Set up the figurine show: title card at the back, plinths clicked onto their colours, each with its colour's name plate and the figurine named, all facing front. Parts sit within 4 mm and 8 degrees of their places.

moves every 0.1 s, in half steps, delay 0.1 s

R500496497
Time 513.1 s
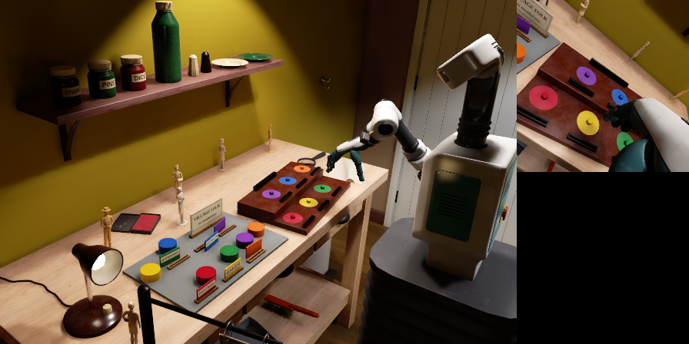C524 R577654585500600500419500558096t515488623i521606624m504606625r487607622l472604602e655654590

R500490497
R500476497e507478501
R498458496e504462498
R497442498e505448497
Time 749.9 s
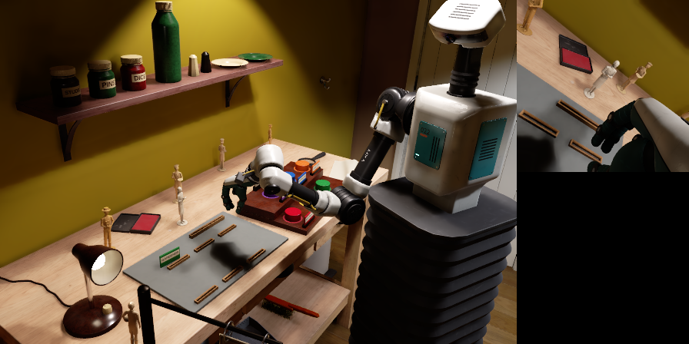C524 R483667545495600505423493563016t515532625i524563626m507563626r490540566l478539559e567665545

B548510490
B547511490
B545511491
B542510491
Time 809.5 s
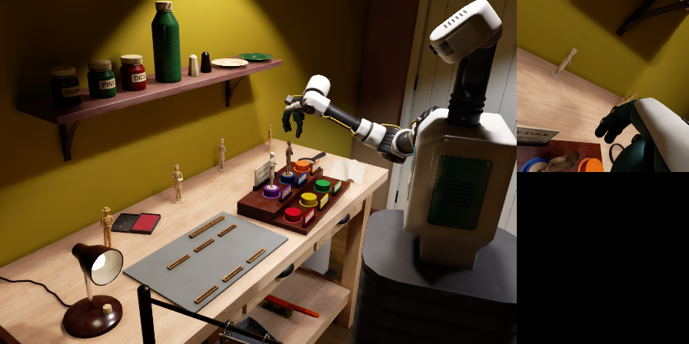C524 R537636638498599512453489588045t515517624i523576626m507577625r490540566l478539559e619626584

R522492502506536518500
R522494502509536517500
R520494503510536516500
R520496503510534516500
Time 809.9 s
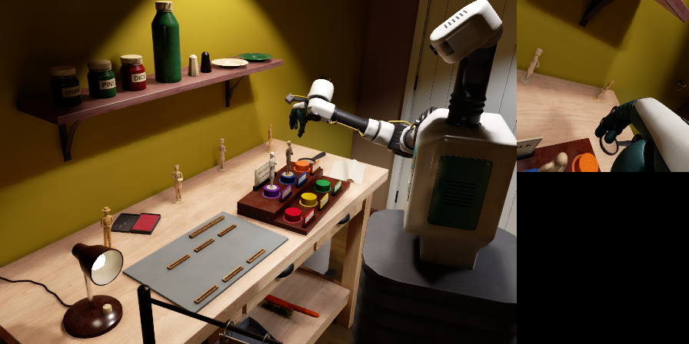C524 R541636640490598519477480595045t515517624i523576626m507577625r490540566l478539559e624624585

R519496502510532513500
R517496501510528510500
R510496500507522508500
R506496499506514505500
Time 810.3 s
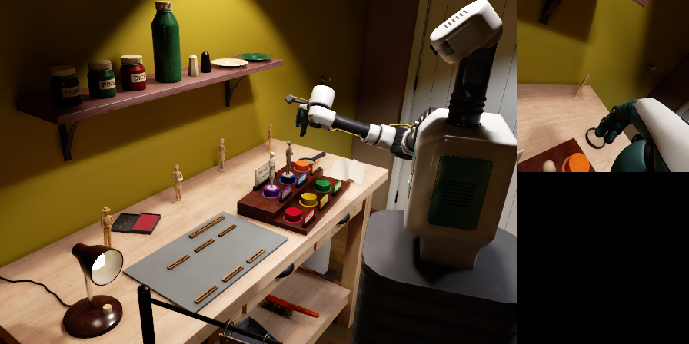C524 R545635641486595527498472596045t515517624i523576626m507577625r490540566l478539559e624628583

R504498498503508502500
hold
R500496497
hold
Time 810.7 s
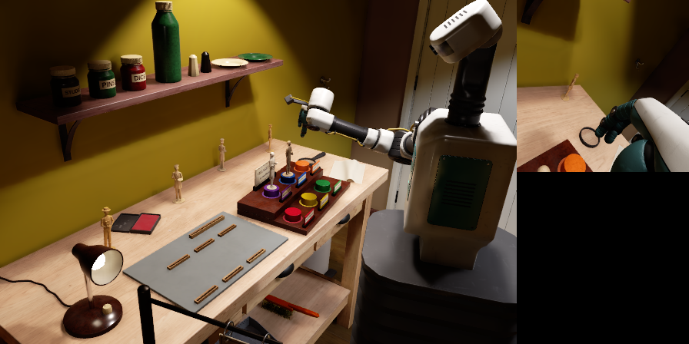C524 R545635641486594530504471596045t515517624i523576626m507577625r490540566l478539559e623629583

hold
B501499503
B505497514
B510493529
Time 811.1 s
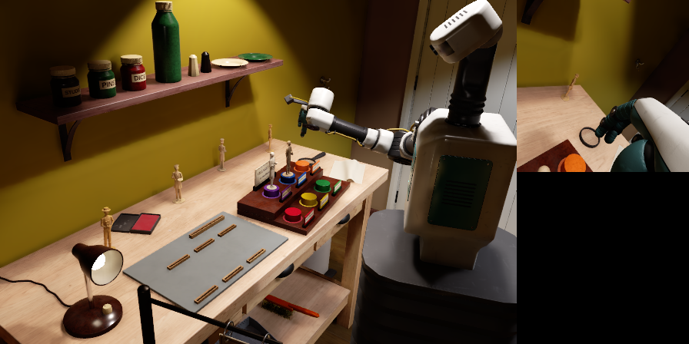C524 R544635641486594530503471596045t515517624i523576626m507577625r490540566l478539559e620629583

B515490543
B519487555
B523485565
B525484572
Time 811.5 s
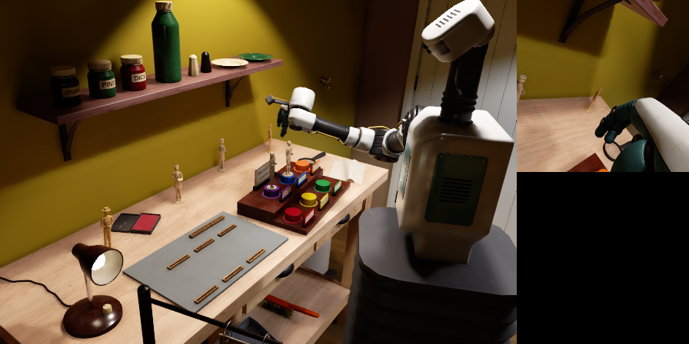C524 R516635637482595527490471595045t515517624i523576626m507577625r490540566l478539559e596630591

B527483575
B526484574
B525484570
B521486561
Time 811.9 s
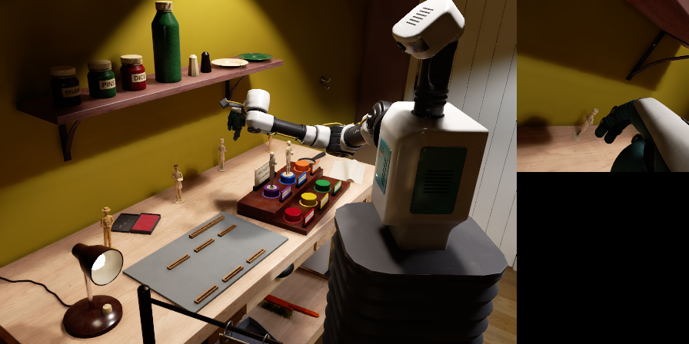C524 R472635624477595523470471591045t515517624i523576626m507577625r490540566l478539559e561629596

B518488551
B514492540
B509495525
hold
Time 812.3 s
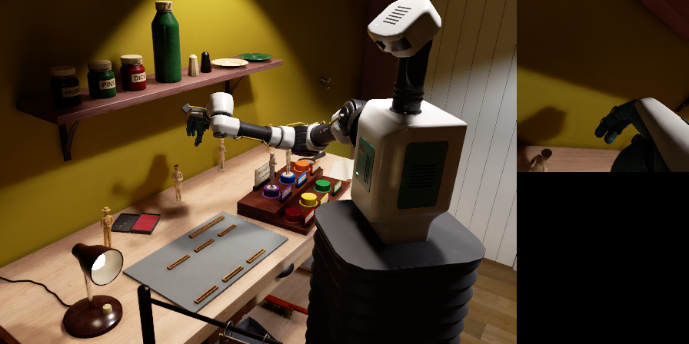C524 R445635610474595519457471586045t515517624i523576626m507577625r490540566l478539559e541629595

hold
hold
hold
hold
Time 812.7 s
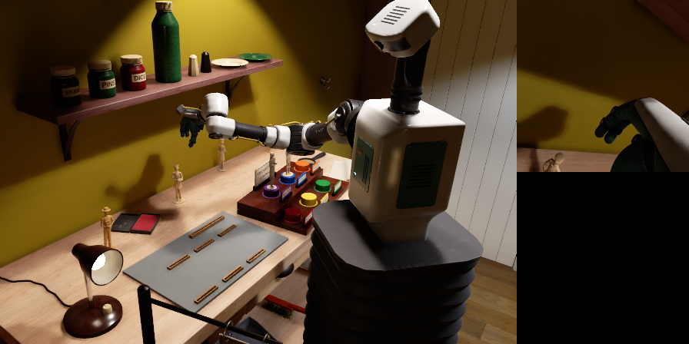C524 R445635608473594519457470585045t515517624i523576626m507577625r490540566l478539559e541629595

hold
hold
hold
hold
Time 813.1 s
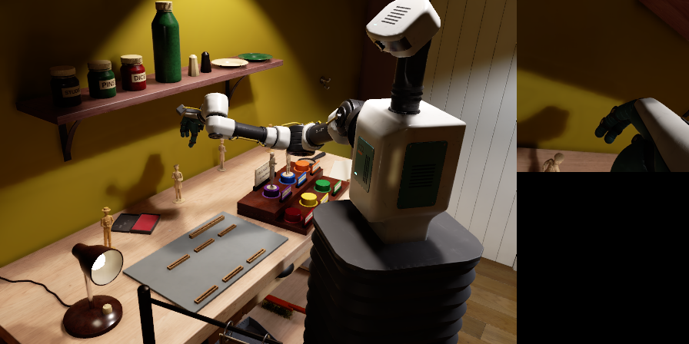C524 R444635609474595519457471585045t515517624i523576626m507577625r490540566l478539559e541629595

R496506502497506498500
R487518507495514493500
R472534513490522490500
R463544514488528486500
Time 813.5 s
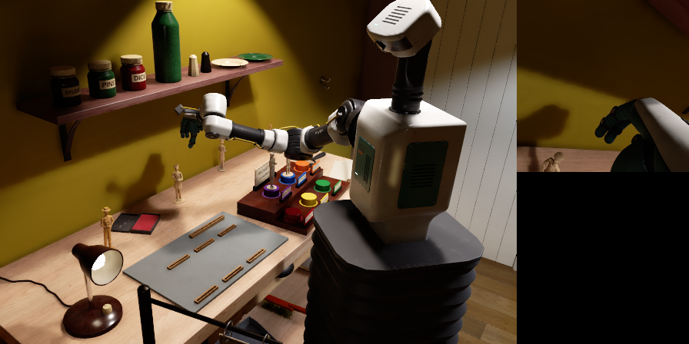C524 R443638610477596518461474588045t515517624i523576626m507577625r490540566l478539559e533636586

R459554516485532483500
R461556517484534485500
R465558518483536486500
R470560519483536486500
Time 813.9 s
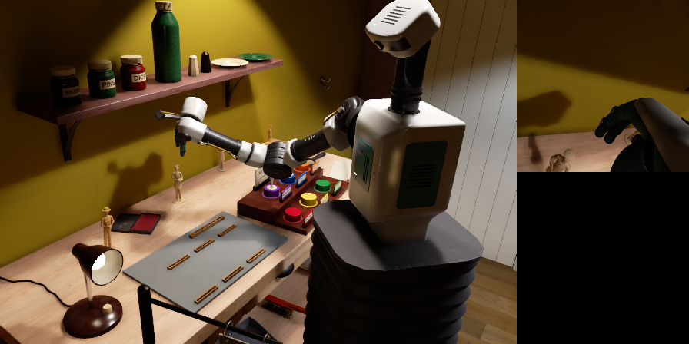C524 R435648613490599511478487597045t515517624i523576626m507577625r490540566l478539559e516637570

R475560516483534489500
R480562512485532490500
R489564507488524493500
R499566502
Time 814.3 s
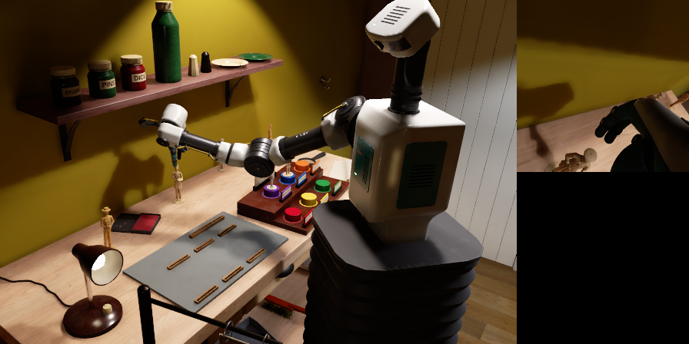C524 R430661616499600500500500600045t515517624i523576626m507577625r490540566l478539559e504628561

R504554501
R506534499
R504512498
R504502498
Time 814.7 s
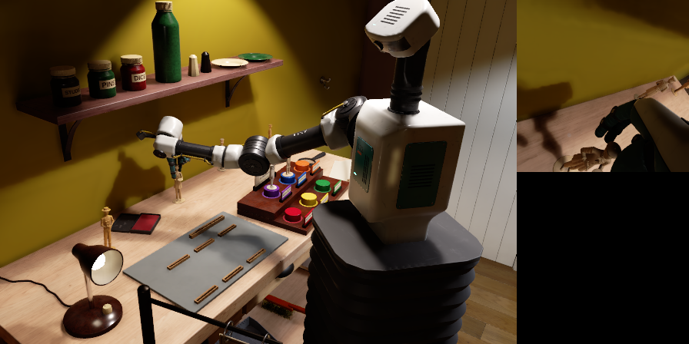C524 R430671616501600499503501600045t515517624i523576626m507577625r490540566l478539559e504629560

hold
hold
hold
hold
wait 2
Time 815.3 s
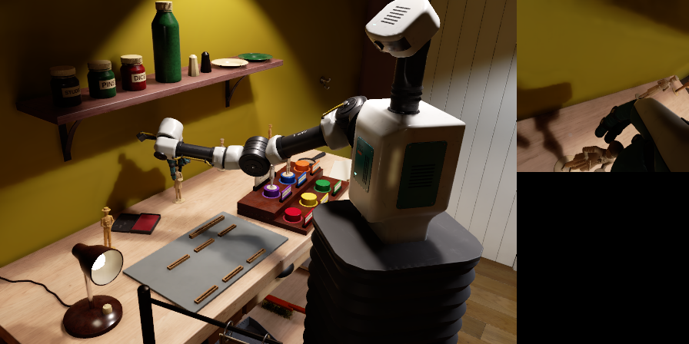C524 R430671616500600499503501600045t515517624i523576626m507577625r490540566l478539559e504629560

hold
Rt500505500i500494500m500495500
hold
Ri500494499m500495500
Rt500503500i500494499m500495500
Rt500503500i500495500m500495500
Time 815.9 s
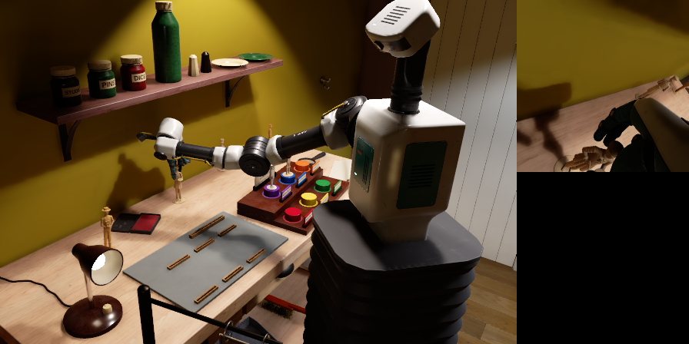C524 R430671616500600499503501600033t515522624i523569625m507571625r490540566l478539559e504629560

Rt500503500m500495500
Rt500503500i500496500m500495500
Rt500503500i500495500m500495500
Rt500504500i500495500m500495500
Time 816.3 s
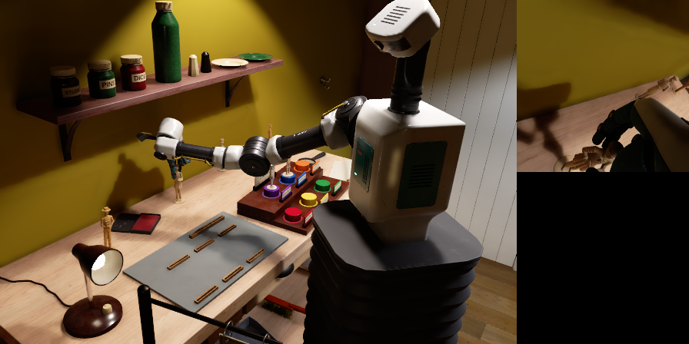C524 R430671616500600499503501600023t515525624i524563625m507564625r490540566l478539559e504629560

Rt500504500i500496500m500495500
Rt500504500i500495500m500495500
Rt500504500i500495500m500495500
Rt500504500i500495500m500495500
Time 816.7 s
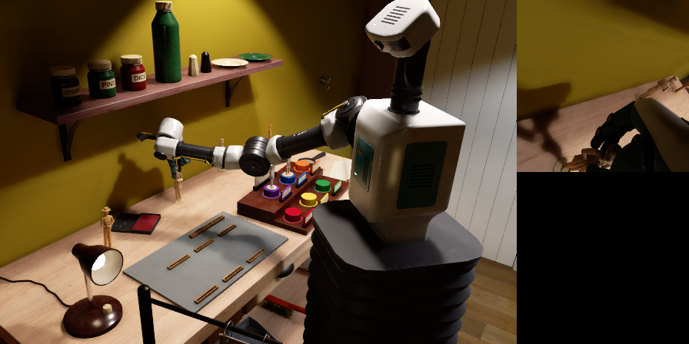C524 R430671616500600499503501600013t515530624i524557625m507558625r490540566l478539559e504629560

Rt500504500i500495500m500495500
Rt499500500i500495500m500499500
Rt500503499i500499499m499498499
R506496499t500509498i499498499m499496498r500500498l501500499
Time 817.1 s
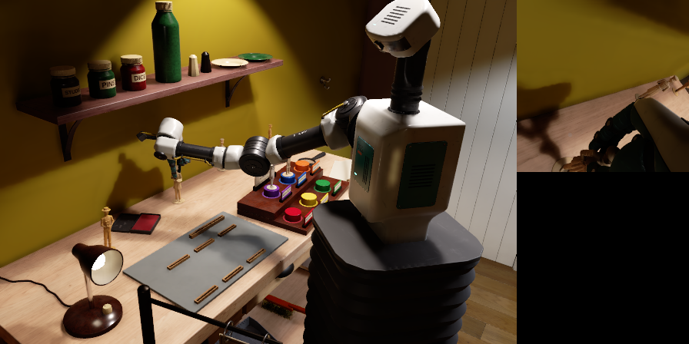C524 R430671616500600499503501600010t515530624i524553626m507556626r490540566l478539559e504629560

Rt501514496i499497498m499494497r500500497l501501497
Ri499495498
Rt501513496i499493497m500492496r500500497l501501497
Rm500492497r500500497
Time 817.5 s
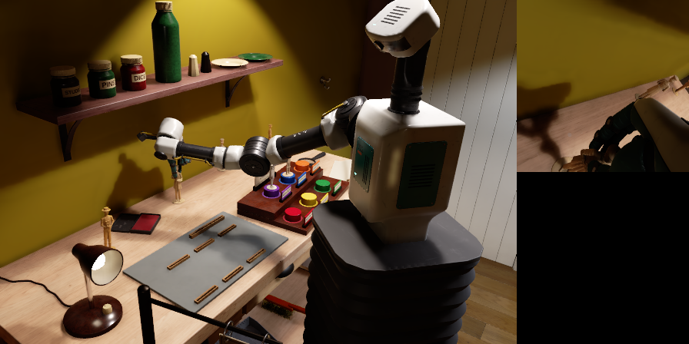C524 R430671616500600499503501600007t515533624i524554625m506556625r490540563l479540556e505630560

Rl500500498
Ri498494498r500500497l500500498
R502496497
Rr500501497l500501498
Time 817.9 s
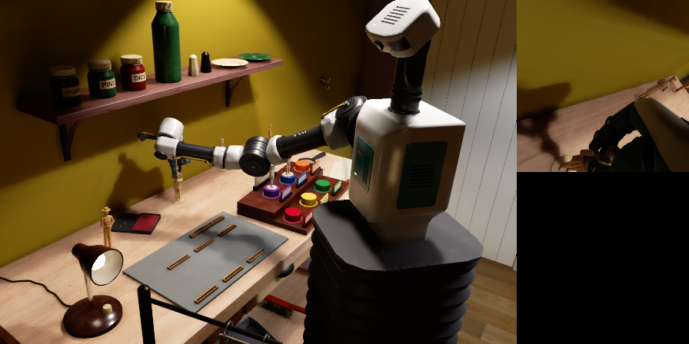C524 R430671617500600499503501600007t515532624i524553625m507555626r490540559l479540554e505629560

hold
hold
Rr500501498l500501498
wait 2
Rt502513496r499502499
hold
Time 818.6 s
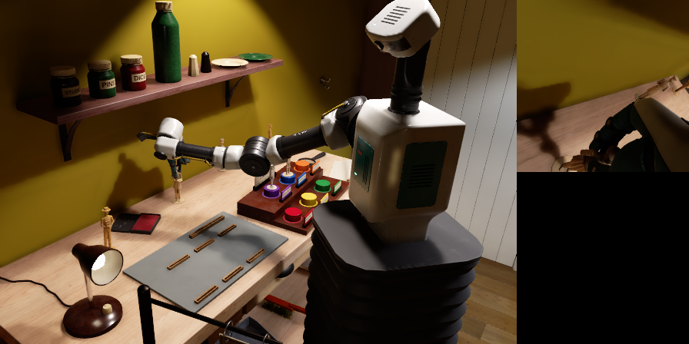C524 R430671616500600499503501600007t515532624i524553625m507555626r490542556l478542551e504629560

R504490498
R505480497
R504466488499496502500
R502452468499484502500
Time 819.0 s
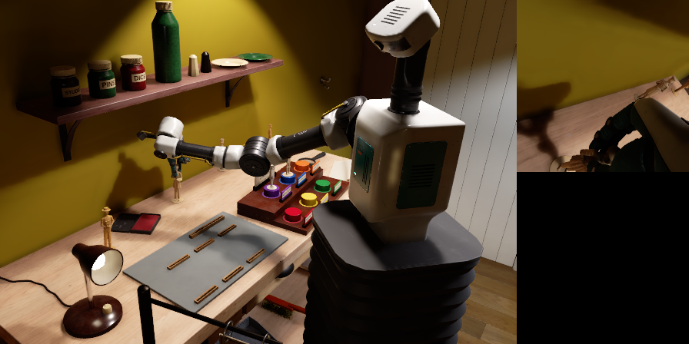C524 R430669616500600498502502600007t516532624i524553625m507555626r489543556l478542551e505630560

R501444447500472500500
R500440429500462500500
R500438416500458500500
R500440413500456500500
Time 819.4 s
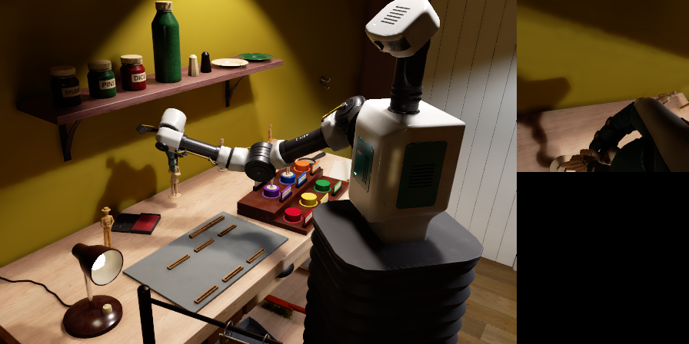C524 R430658604500600499480501598007t516532624i524553625m507555626r489543556l478542551e509636560

R500440413500456500500
R498442415500456500500
R500444416500458500500
R499450423500462500500
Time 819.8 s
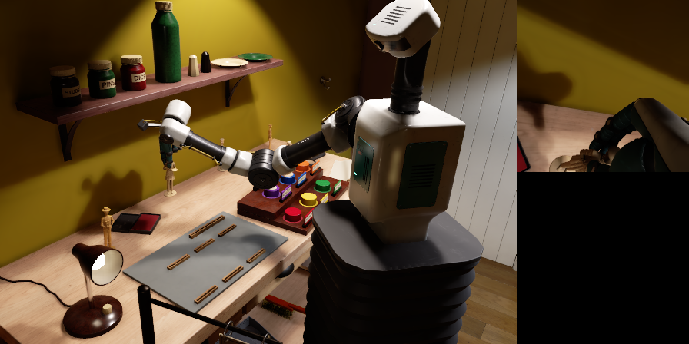C524 R429648588501600499453501588007t516532624i524553625m507555626r489543556l478542551e510640557

R500456436498468499500
R500466454498478499500
R502478471500486500500
hold
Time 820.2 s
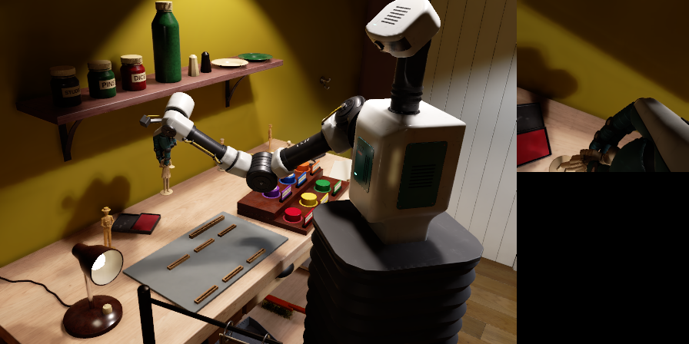C524 R429642578501600499439501579007t516532624i524553625m507555626r489543556l478542551e509640553

R504494495
hold
hold
B499499498
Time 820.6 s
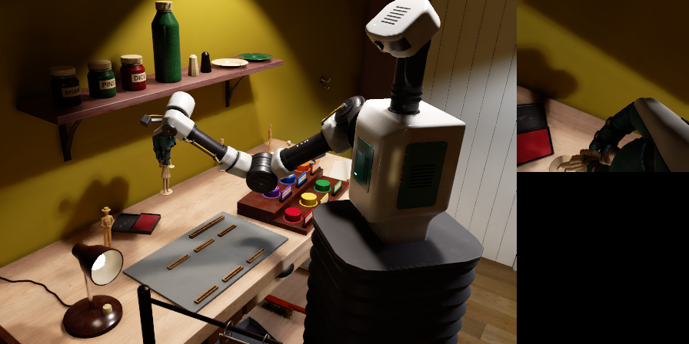C524 R429642578501600500438501578007t516532624i524553625m507555626r489543556l478542551e509640553

B495496491
B489491481
R508496503499500502500t500513496i499495498m499492495 B483486470
B477482461
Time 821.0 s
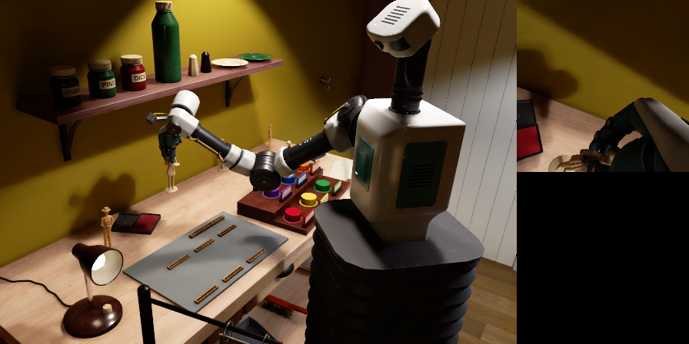C524 R437642589501600500442501582007t516532624i524553625m507555626r489543556l478542551e516640561

B472479452
R504494498 B469476446
B466474440
B463473437
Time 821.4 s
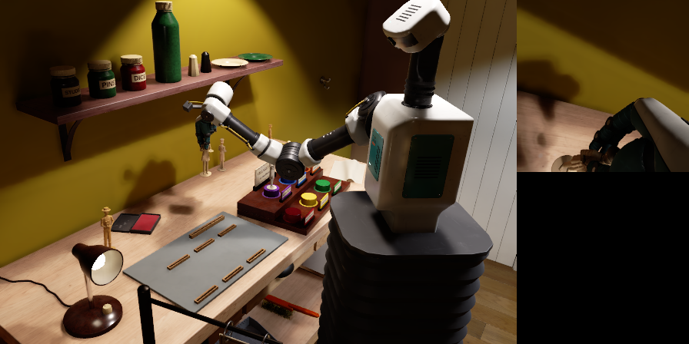C524 R466642622500600499455501589007t515532624i524553625m507555625r489543556l478542551e540640582

B463473436
B464473439
B466474441
B469476446
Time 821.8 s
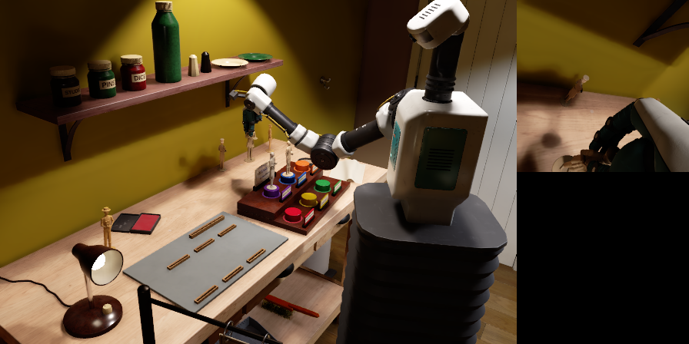C524 R506642655500600499472501596007t515532624i524553625m507555625r489543556l478542551e571640602

B473479453
B478483461
B484488471
B490492481
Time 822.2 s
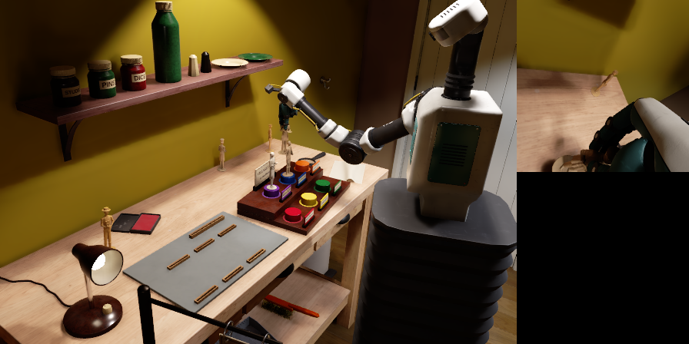C524 R535641672500600499484501599007t515532624i524553625m507555625r489543556l478542551e593640611

hold
hold
hold
R500498497500494500500 B500500499
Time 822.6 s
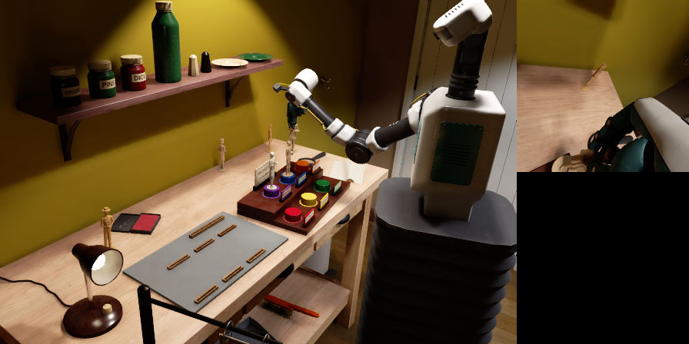C524 R538642673500600499485501599007t515532624i524553625m507555625r489543556l478542551e595640612

R509498495500484500500
R517498491498474499500
R519498489498466499500
R516500487498462499500
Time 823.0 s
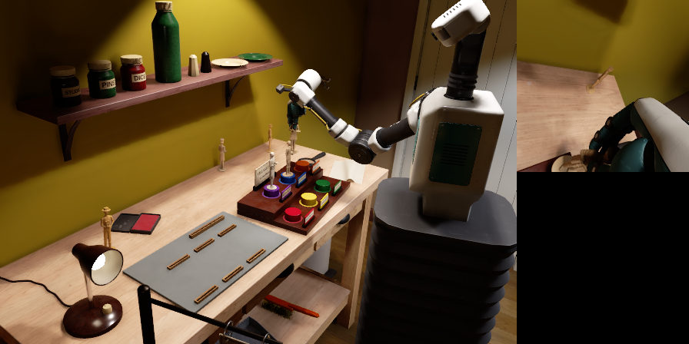C524 R540642673501600498471502596007t515532624i524553625m507555625r489543556l478542551e601641615

R514500486498458499500
R512500484498458499500
R515500484498458499500
R515502484498458499500
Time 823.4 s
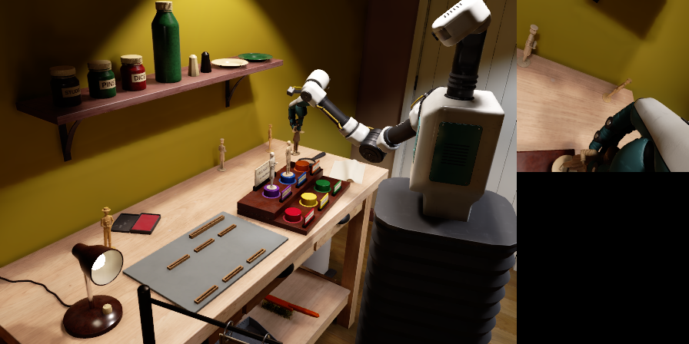C524 R543643670503600498446503584007t515532624i524553625m507555625r489543556l478542551e613641621

R517502485498458499500
R516502487498458499500
R516502487498460499500
R514504486500460497500
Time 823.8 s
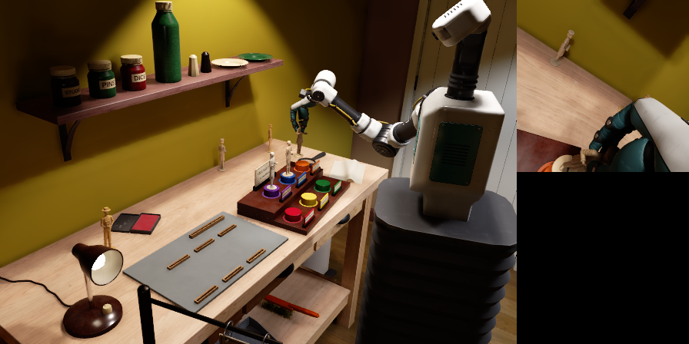C524 R546644668504600498425504566007t515532624i524553625m507555625r489543556l478542551e626638627

R511506486500460497500
R509510489498464499500t501513496m499493497
R506512492500472500500
R504514495500484500500
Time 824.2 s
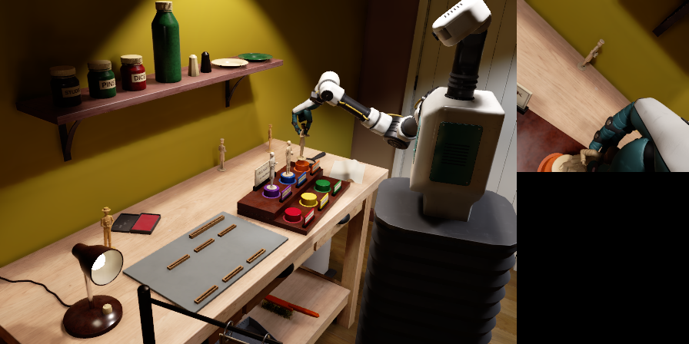C524 R548647666506600499412506546007t515532624i524553625m506555625r489543556l478542551e635632632

R501516496
R500510497
hold
R500498497
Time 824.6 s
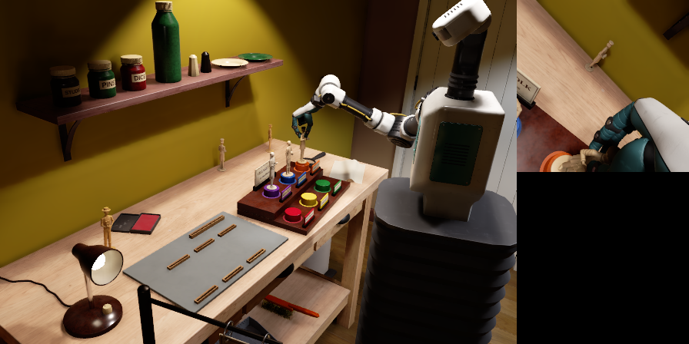C524 R548650666506600500410506544007t515532624i524553625m506555625r489543556l478542551e636632632

hold
hold
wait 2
R497496498
hold
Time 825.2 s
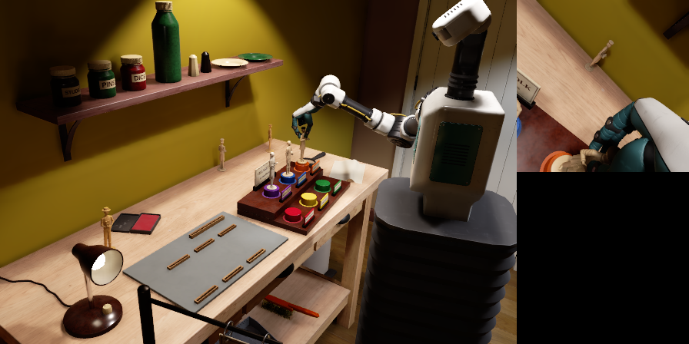C524 R548650666506600500410506544007t515532624i524553625m506555625r489543556l478542551e636633631

hold
hold
R504500495503500500500
R506502492504498498500
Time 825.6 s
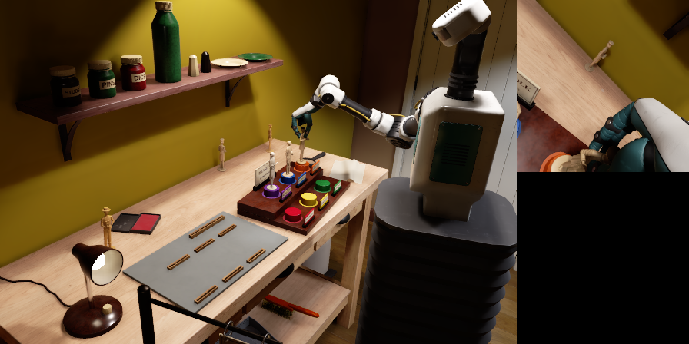C524 R548650666506600500410506544007t515532624i524553625m506555625r489543556l478542551e636633631

R505504494504498498500
R501502496
R500502497
hold
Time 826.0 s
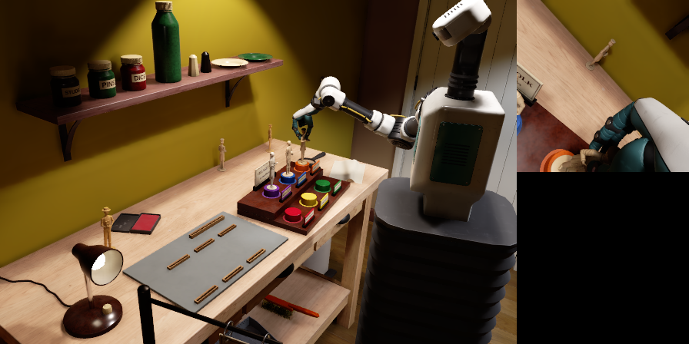C524 R548651666507600502410506543007t515532624i524553625m506555625r489543556l478542551e637634631

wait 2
R500498497t501507498i499498499m500496498
Rt499500500i500499500m500499500
Rt500498500i500502500m500502500
Rt500496500i500504500m500505500
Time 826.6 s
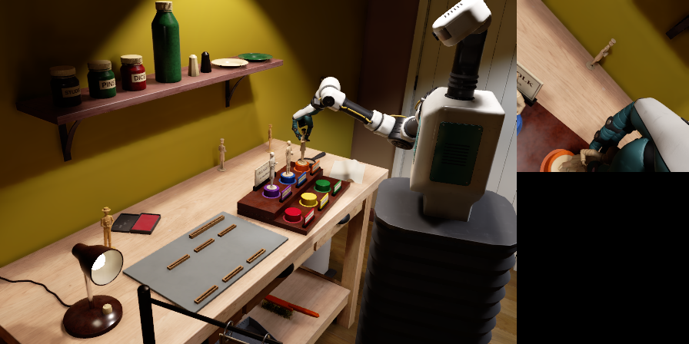C524 R548651666507600502410506543009t515531624i524554625m507556626r489543556l478542551e637634631

Rt500491499i501514500m500512499r500499502l500499501
Rt500481499i500520500m500520499r501496504l501498505
Rt500484500m500516500r500499505l500499504
Rt500495500i500510500r500499503l501498504
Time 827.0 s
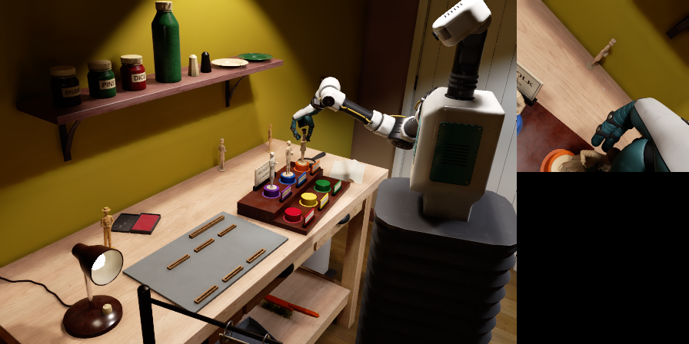C524 R548652666507600502410506543038t515518624i524570625m507571625r490541558l478540553e637634631

Ri500504500r500501505l501499504
Rl501499504
hold
Rr500500502l500500502
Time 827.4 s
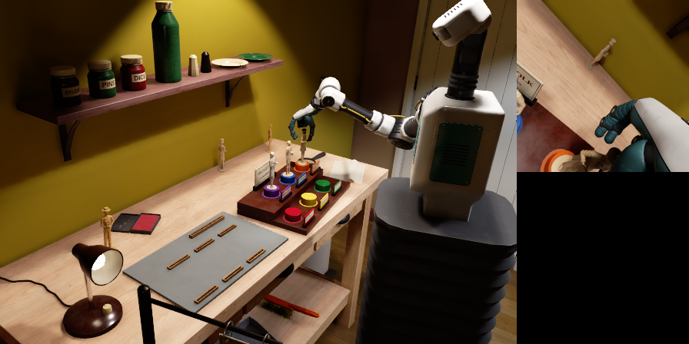C524 R548652666507600502410506543045t515516624i524576625m507577625r490541564l479539558e637634631

hold
Rr500499501
Rr500499501
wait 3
R500482497
R501464498
R502436501503502500500
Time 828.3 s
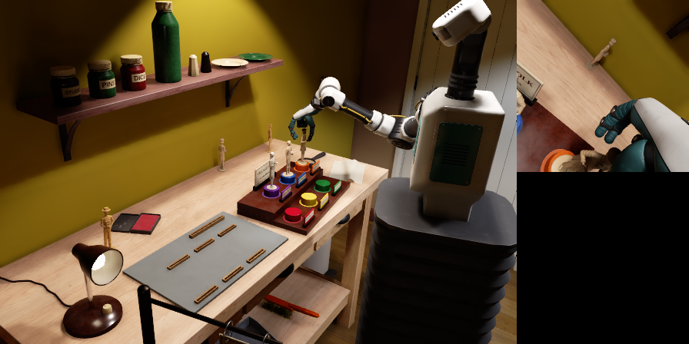C524 R548650666507600502410506543045t515517624i524576625m507577625r490540566l479539560e636633632

R504418511507504498500
R515422542512508494500
R529442573519512492500
R533470590520512490500
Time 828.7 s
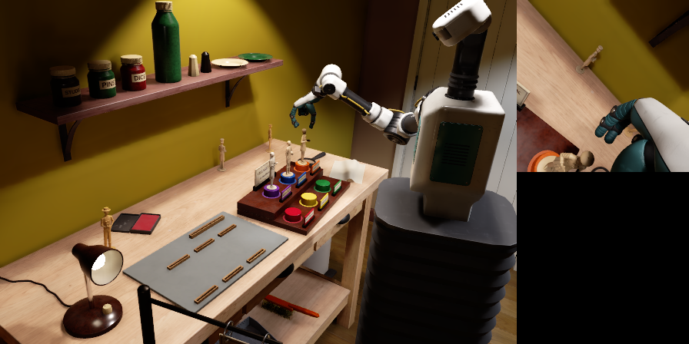C524 R550637671509599507412505547045t515517624i524576625m507577625r490540566l479539560e632628634

R533486587519512492500
R525494565515508494500
R518496542512506494500
R508496519
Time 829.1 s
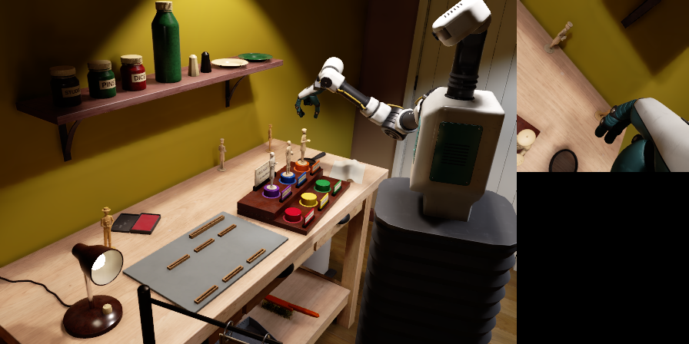C524 R556634687515597517415504553045t515517624i524576625m507577625r490540566l479539560e631626635

hold
hold
hold
B499499501
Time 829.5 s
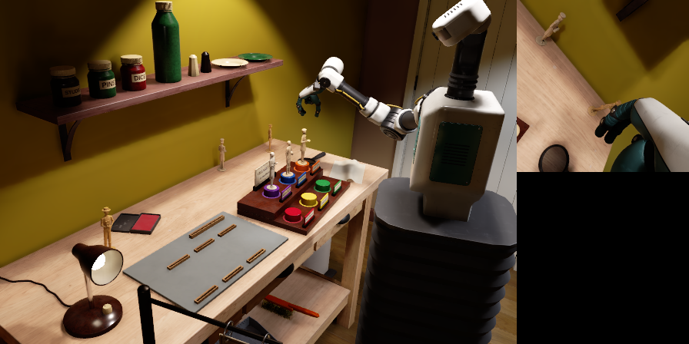C524 R557634689516597519416504554045t515517624i524576625m507577625r490540566l479539560e631626635

B498497505
B496494510
B493492514
B490489519
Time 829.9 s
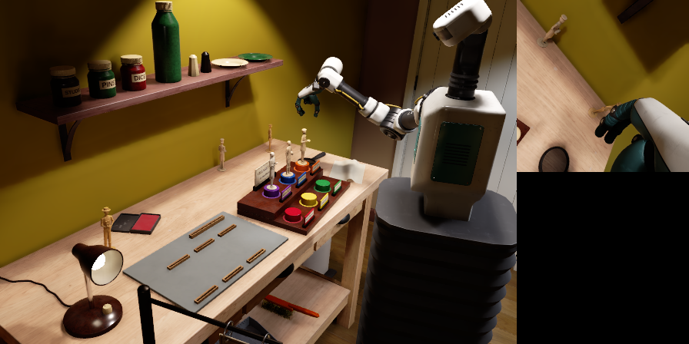C524 R555634688516597519415504552045t515517624i524576625m507577625r490540566l479539560e630626636

B488486524
B487482529
B485480533
B483478537
